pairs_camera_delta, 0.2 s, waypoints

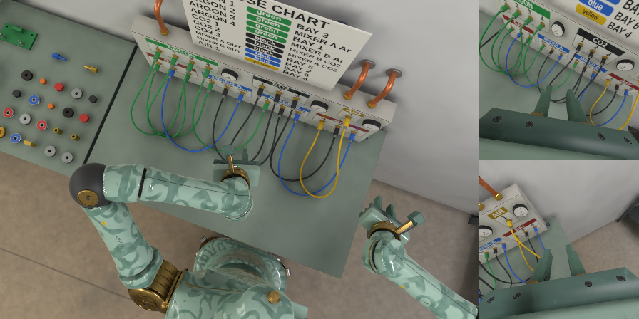R 380 120 948, 33 -42 84, 82 58 -3, 29. L -6 -16 959, 3 -51 86, 100 5 -1, 28. Base. Camera 2072, 0 -16 -99

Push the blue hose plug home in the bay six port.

R: position x=+0 y=+1 z=-14 rotation rx=-1.8 ry=+2.9 rz=+1.3 | L: position x=+0 y=+0 z=+0 rotation rx=+0.0 ry=+0.1 rz=+0.4 grip=-1 | base forward=+0 left=+0 turn_left=+0.0
